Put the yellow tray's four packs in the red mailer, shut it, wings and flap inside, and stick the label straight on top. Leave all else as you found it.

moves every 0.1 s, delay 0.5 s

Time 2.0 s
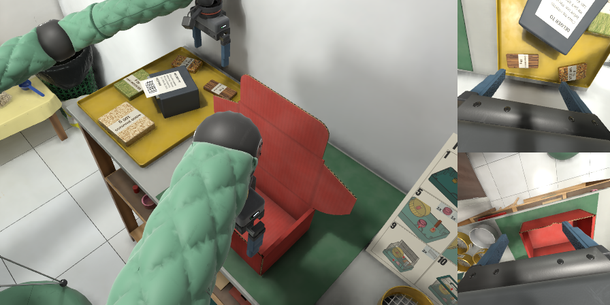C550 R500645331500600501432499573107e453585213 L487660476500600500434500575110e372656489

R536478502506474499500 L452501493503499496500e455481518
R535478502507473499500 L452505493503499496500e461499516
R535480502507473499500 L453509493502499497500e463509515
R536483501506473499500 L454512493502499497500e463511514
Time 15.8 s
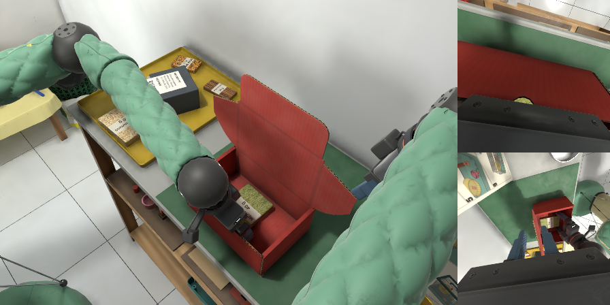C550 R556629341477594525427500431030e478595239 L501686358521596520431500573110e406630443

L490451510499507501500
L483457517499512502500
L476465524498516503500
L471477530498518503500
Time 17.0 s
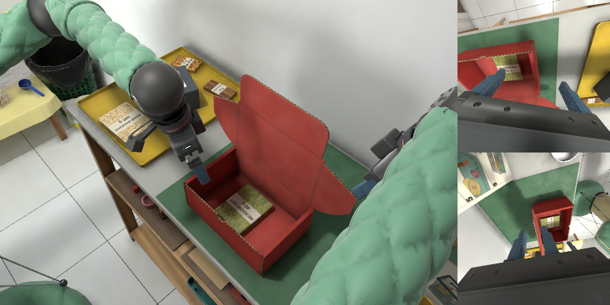C550 R556629341477594525427500431030e478596239 L481656379522597507467500594110e388620467

L464499537500518505500
L465501536500518505500
L465501537501518504500
L465503536502518504500
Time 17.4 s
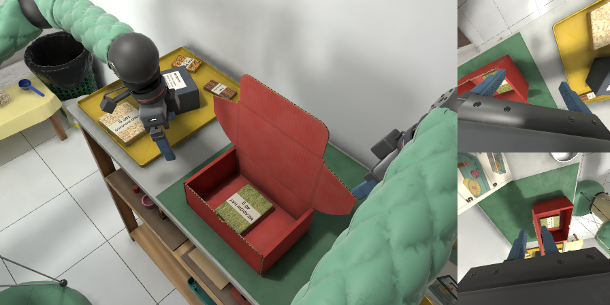C550 R556629341476594525427500431030e478596239 L466655394517599501495500600110e374625482

L464504537502518504500e467512520
L464506537502519504500e463504519
L465508537502519504500e459494517
L468514534502518504500e463501515
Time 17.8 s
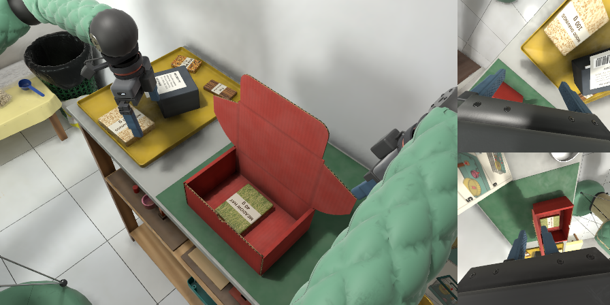C550 R556629341477594525427500431030e478596239 L451655410511599497522500597110e358631496

L471519530502516504500e470512513
L481519520502512503500
L491515509501508501500
L497508503501504501500
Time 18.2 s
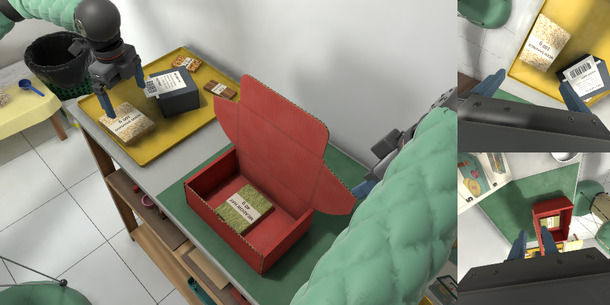C550 R556629341477594525427500431030e478596239 L436658427505600498549499587110e341634505

hold
L498499499500500500500
L498499500
hold
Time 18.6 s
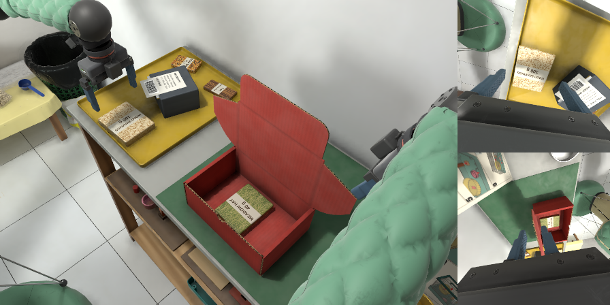C550 R556629341477594525427500431030e478596239 L425666437500600500567500574110e327636511

L499505500
L498513499
L498522499
L498527499
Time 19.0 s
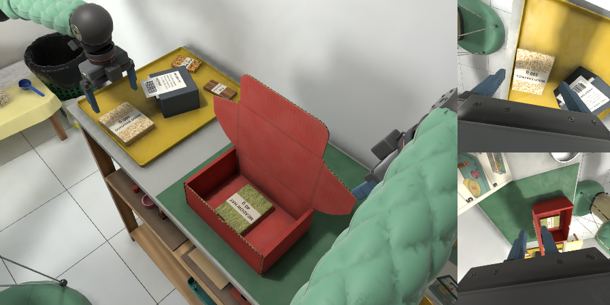C550 R556629341476594525427500431030e478596239 L425668438500600500568500573110e326637511

L497527499
L498521500499500499500
L499515500
L498512500
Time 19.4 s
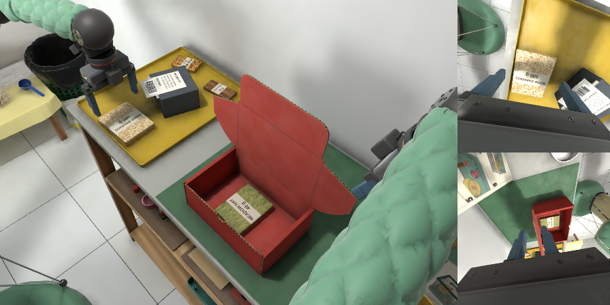C550 R556629341476594525427500431030e478596239 L425672438500600500568500573110e326639511

L498506500
L499502500
hold
hold
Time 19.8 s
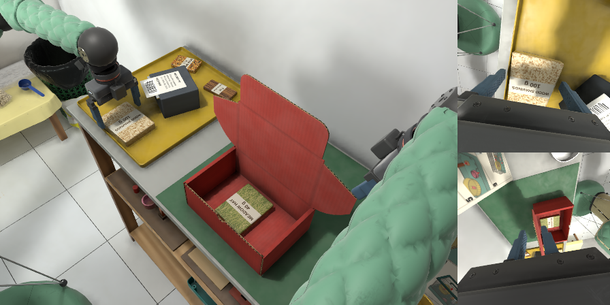C550 R556629341477594525427500431030e478596239 L425683437500600499568500573110e325646512

L499498500500500500460
L499498500500500500460
L498499500500500500460
L498499500500500500490
